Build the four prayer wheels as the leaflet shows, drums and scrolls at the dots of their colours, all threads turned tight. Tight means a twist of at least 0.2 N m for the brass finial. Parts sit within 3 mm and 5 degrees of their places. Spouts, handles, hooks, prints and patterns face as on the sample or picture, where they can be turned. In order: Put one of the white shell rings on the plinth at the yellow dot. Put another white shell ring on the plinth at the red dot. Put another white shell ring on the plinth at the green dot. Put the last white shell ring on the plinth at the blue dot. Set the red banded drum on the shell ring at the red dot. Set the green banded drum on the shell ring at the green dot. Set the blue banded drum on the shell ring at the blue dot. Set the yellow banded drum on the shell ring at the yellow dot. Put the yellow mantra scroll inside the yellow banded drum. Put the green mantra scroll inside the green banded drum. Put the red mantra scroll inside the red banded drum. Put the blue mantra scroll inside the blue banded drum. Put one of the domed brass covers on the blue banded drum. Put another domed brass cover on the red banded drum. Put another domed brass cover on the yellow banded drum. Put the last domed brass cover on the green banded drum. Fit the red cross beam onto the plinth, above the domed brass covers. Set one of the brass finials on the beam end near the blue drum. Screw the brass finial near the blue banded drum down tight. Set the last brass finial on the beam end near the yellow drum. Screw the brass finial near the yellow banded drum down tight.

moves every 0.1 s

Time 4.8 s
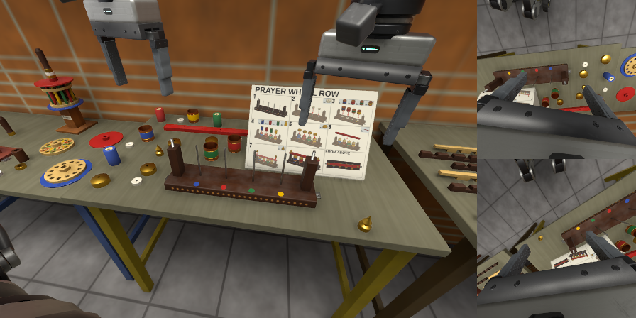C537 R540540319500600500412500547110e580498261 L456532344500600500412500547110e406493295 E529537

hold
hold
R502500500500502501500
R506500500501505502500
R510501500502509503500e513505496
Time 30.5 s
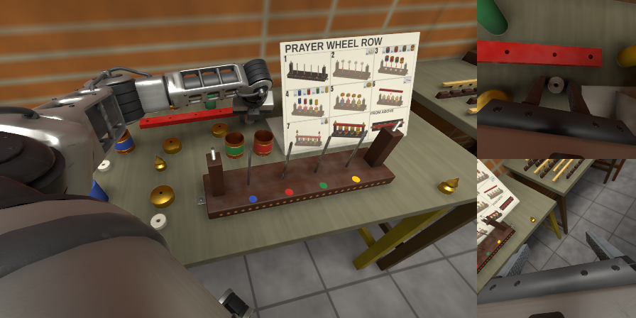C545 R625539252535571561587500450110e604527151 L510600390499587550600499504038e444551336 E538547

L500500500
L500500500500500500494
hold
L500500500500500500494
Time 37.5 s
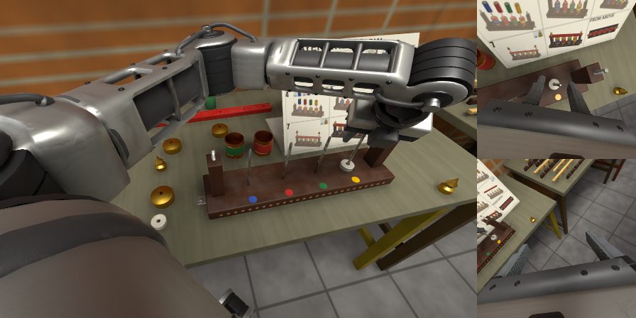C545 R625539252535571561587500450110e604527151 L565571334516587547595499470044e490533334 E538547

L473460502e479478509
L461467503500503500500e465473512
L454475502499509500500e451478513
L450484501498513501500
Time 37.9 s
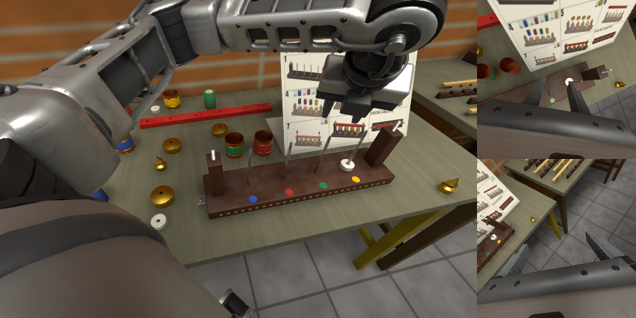C545 R625539252535571561587500450110e604527151 L548558335520587545592499461044e475523339 E538547

L449489502498515501500
L448493502499517502500
L448497501499518502500
L450500501498519502503
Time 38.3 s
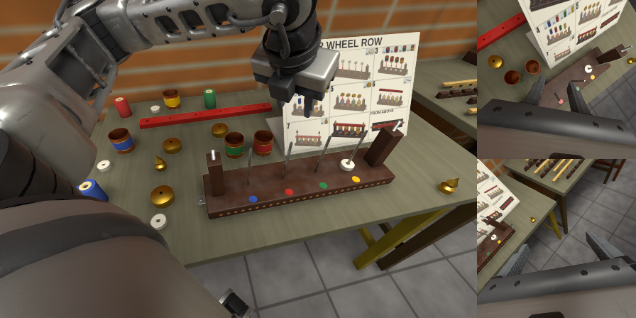C545 R625539252535571561587500450110e604527151 L525555335529588537579500439044e447524340 E538547

L451501501498519502500
L452502501498519502500
L452504501498519502500
L451505501499519502500
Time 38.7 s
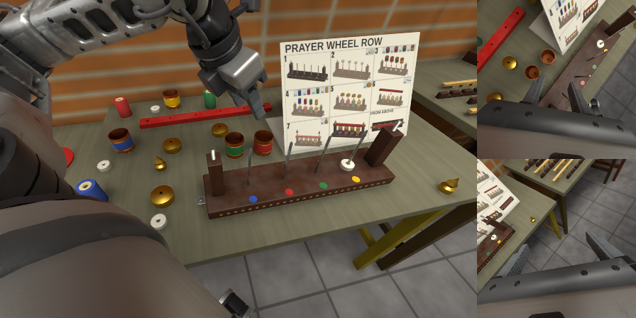C545 R625539252535571561587500450110e604527151 L504556336536590525558499419047e418527329 E538547

L450506501499518502500
L449508501499518502500
L447509501500518502500
L446510502500517502500e465502446
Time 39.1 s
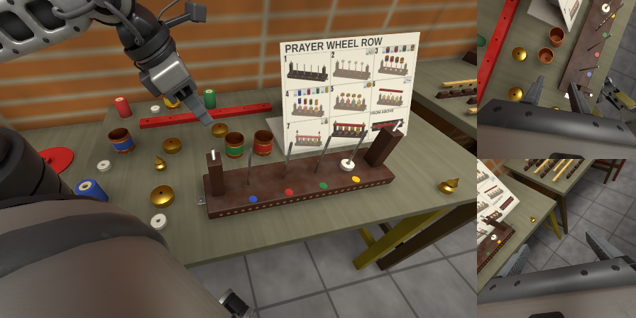C545 R625539252535571561587500450110e604527151 L481559336540591515535500406047e396527307 E538547

L447512502499515502500e474504451
L447514502500511501500e480504452
L447515502500506501500e485503453
L448516502500503501500e489502458
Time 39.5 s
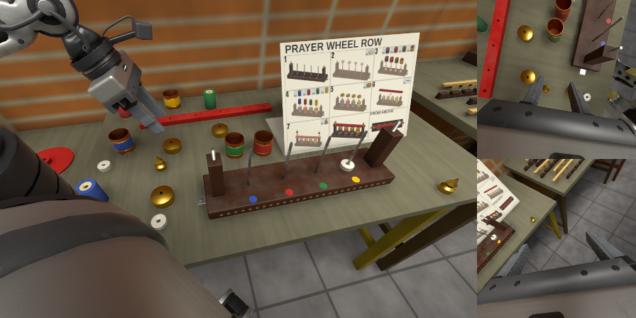C545 R625539252535571561587500450110e604527151 L458566337541591509522499402047e386529285 E538547

L448518503e492503462
Re501500501 L449520503e496504467
R500500500 L450522503e498505472
L451524503e499504477
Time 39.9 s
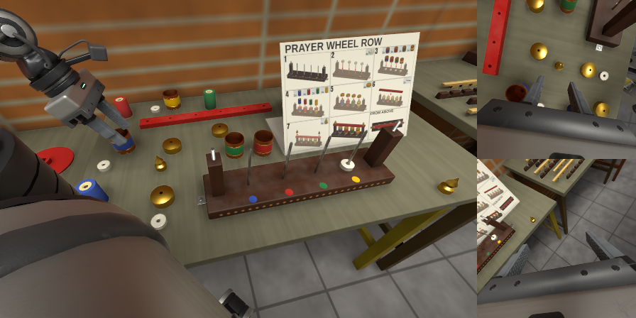C545 R625539252535571561587500450110e604527151 L435575339541591508521500402047e384531270 E538547

L453527502e500506482
L457530502
L462532502
L471528502
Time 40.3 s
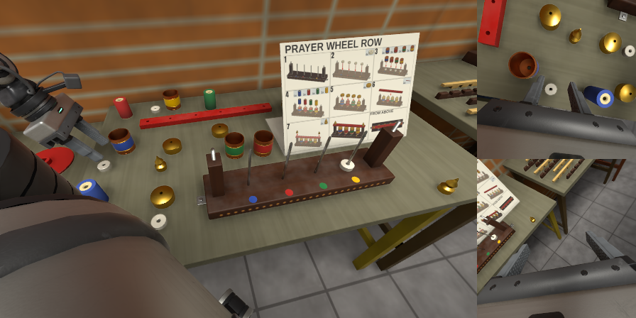C545 R625539252535571561587500450110e604527151 L418588340541591508521500402047e384533264 E538547

L483519501
L493510500
L497505500
hold
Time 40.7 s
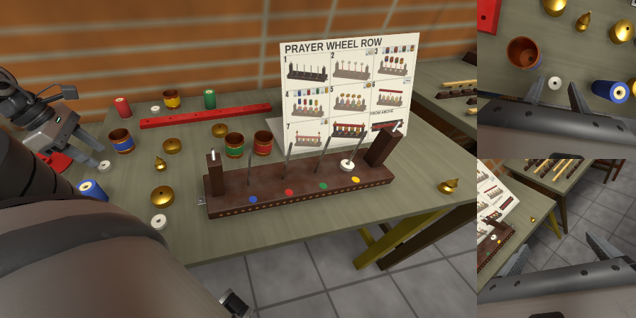C545 R625539252535571561586500450110e604527151 L414592340540591508521500402047e384534264 E538547

hold
L500500501
hold
L500500500
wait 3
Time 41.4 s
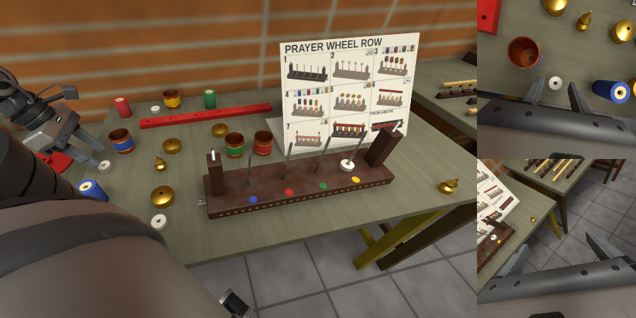C545 R625539252535571561587500450110e604527151 L414592340540591509521500402047e384534264 E538547

L500506499
L501512499
L501514500e500505501
L501514500e501508501
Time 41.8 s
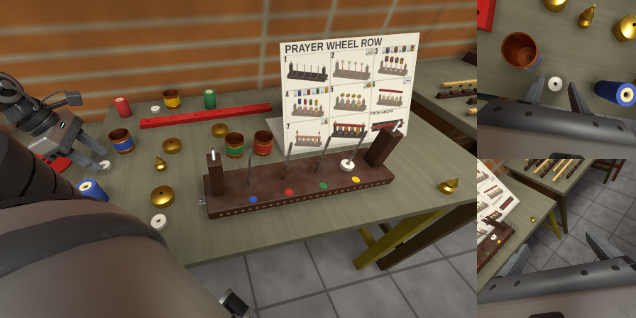C545 R625539252535571561587500450110e604527151 L414596340540591508521500402047e384535264 E538546

Re500499500 L500511500e500505501
L500508500
L500505500
hold
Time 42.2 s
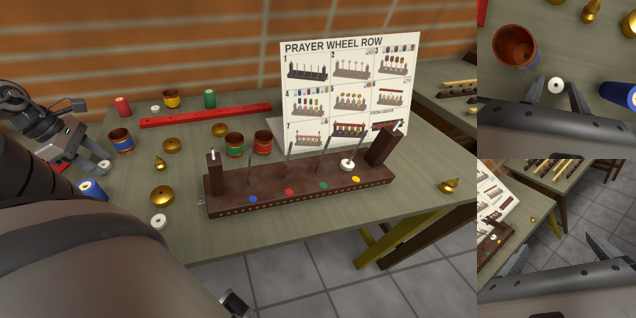C545 R625539252535571561587500450110e604527151 L414600340540591508521500402047e384536265 E538547

hold
L500499500500500500494
hold
L500500500500500500494
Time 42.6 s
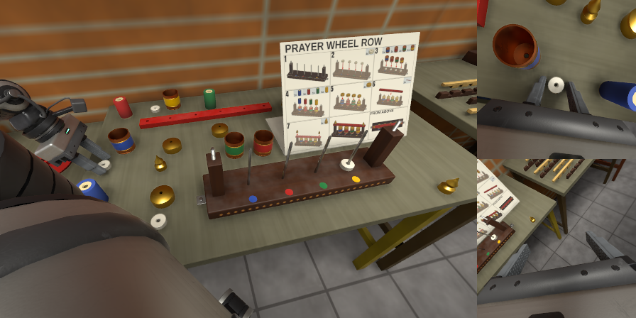C545 R625539252535571561587500450110e604527151 L414600340540591508521500402041e384536265 E538547

hold
L500500500500500500494
hold
L500500500500500500494
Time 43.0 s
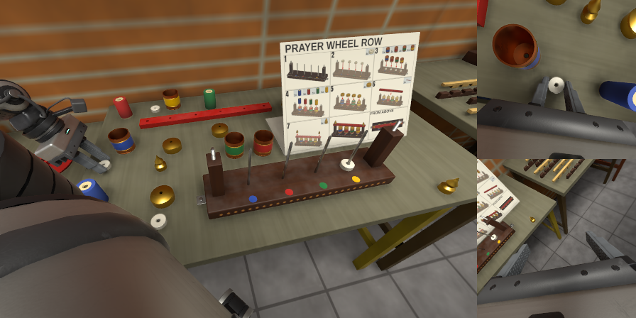C545 R625539252535571561587500450110e604527151 L414600340540591508521500402030e384536265 E538547

hold
L500500500500500500494
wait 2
L500494500
L501488500
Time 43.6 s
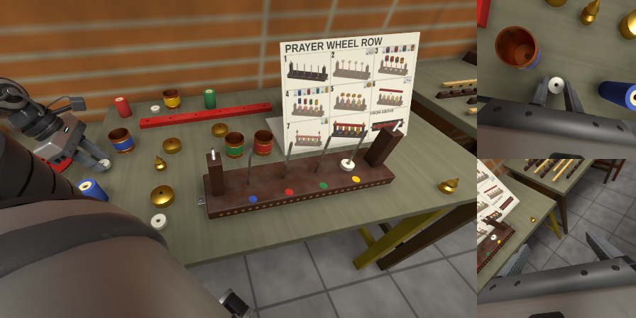C545 R625539252535571561587500450110e604527151 L414598340540591509521500402030e384536265 E538547

L507486504
L515485509
L528482511
L540480510e500498516
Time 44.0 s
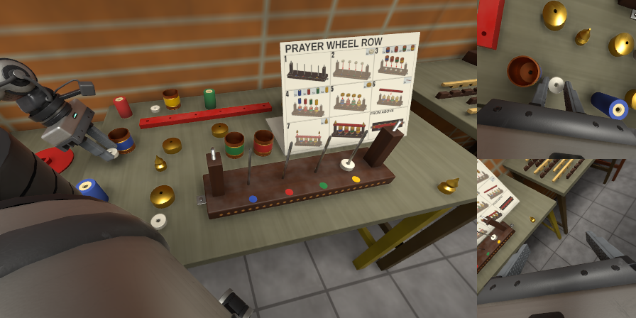C545 R625539252535571561586500450110e604527151 L424591343540591508521500402030e384534268 E538547

L546479508e501498520
L549479506e502498523
L550481503
L551482501500498500500
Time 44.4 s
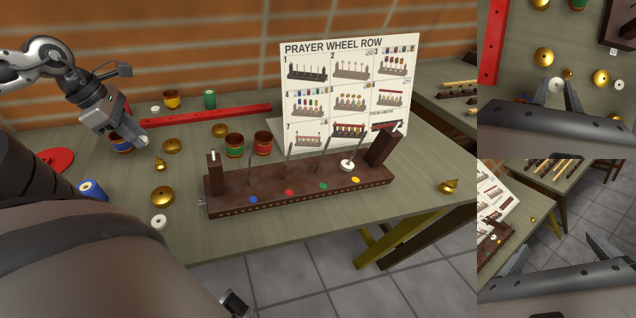C545 R625539252535571561586500450110e603527151 L445582345540591508521500402030e385533278 E538547

L550483501500493500500
L550483501500488499500
L550484499500484499500e510499532
L549484499500482499500
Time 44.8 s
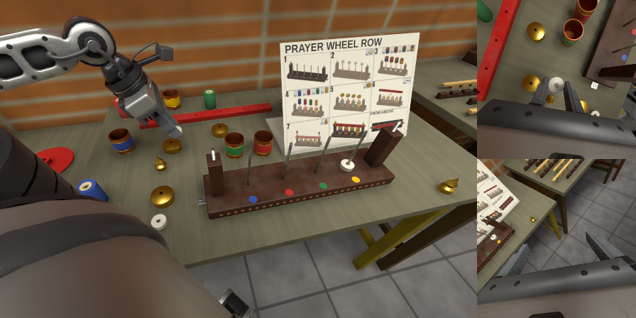C545 R625539252535571561586500450110e604527151 L467575345537591516540500408030e388531292 E538547

L546485498500481500500
L544487497500481500500
L543487496500481499500
L542487495500481499500
